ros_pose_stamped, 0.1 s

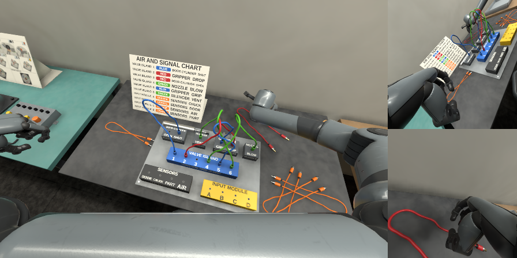R 632 -367 60, 0 -1 -100, 56 -83 1, 7, tips 17 30 108, 25 63 109, 6 44 75, -13 40 67. L 331 473 306, 0 1 -100, -76 65 1, 10, tips 18 -28 107, 26 -65 109, 6 -44 75, -13 -40 67. Base. Head 0 57. Camera 120 0 715, 54 0 -84, 0 -100 0
right_pose: {position: {x: 0.6324, y: -0.3674, z: 0.0605}, orientation: {x: 0.956, y: 0.292, z: 0.000, w: 0.003}}
right_gripper: {position: 0.0074}
right_thumb: {thumb_x: 0.0166, thumb_y: 0.0297, thumb_z: 0.1078}
right_index: {index_x: 0.0254, index_y: 0.0631, index_z: 0.1090}
right_middle: {middle_x: 0.0056, middle_y: 0.0440, middle_z: 0.0750}
right_ring: {ring_x: -0.0131, ring_y: 0.0401, ring_z: 0.0670}
left_pose: {position: {x: 0.3306, y: 0.4727, z: 0.3062}, orientation: {x: -0.419, y: 0.908, z: 0.004, w: 0.001}}
left_gripper: {position: 0.0099}
left_thumb: {thumb_x: 0.0175, thumb_y: -0.0279, thumb_z: 0.1074}
left_index: {index_x: 0.0256, index_y: -0.0645, index_z: 0.1088}
left_middle: {middle_x: 0.0056, middle_y: -0.0441, middle_z: 0.0753}
left_ring: {ring_x: -0.0131, ring_y: -0.0402, ring_z: 0.0671}
base: {forward: 0.0000, left: 0.0000, turn_left: 0.000}
head: {pan: -0.001, tilt: 0.999}

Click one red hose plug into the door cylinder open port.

right_pose: {position: {x: 0.6345, y: -0.3702, z: 0.0445}, orientation: {x: 0.956, y: 0.293, z: 0.000, w: 0.004}}
right_thumb: {thumb_x: 0.0167, thumb_y: 0.0297, thumb_z: 0.1078}
right_index: {index_x: 0.0255, index_y: 0.0636, index_z: 0.1093}
right_middle: {middle_x: 0.0056, middle_y: 0.0440, middle_z: 0.0751}
right_ring: {ring_x: -0.0133, ring_y: 0.0400, ring_z: 0.0671}
left_gripper: {position: 0.0100}
left_thumb: {thumb_x: 0.0167, thumb_y: -0.0278, thumb_z: 0.1073}
left_index: {index_x: 0.0253, index_y: -0.0646, index_z: 0.1087}
left_middle: {middle_x: 0.0056, middle_y: -0.0442, middle_z: 0.0754}
left_ring: {ring_x: -0.0132, ring_y: -0.0402, ring_z: 0.0672}
